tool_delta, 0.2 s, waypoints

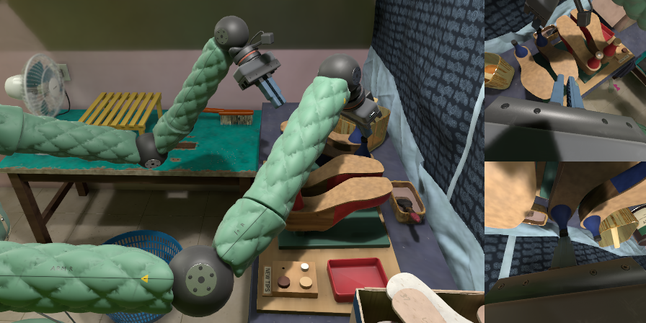R 289 512 876, 46 84 29, -53 0 85, 0. L 78 455 936, 55 68 -48, -74 13 -66, 8. Base. Camera 699, -2 56 83, 100 3 0

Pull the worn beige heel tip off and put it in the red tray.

R498500501500502500500 L500499500500500500501 B500500500
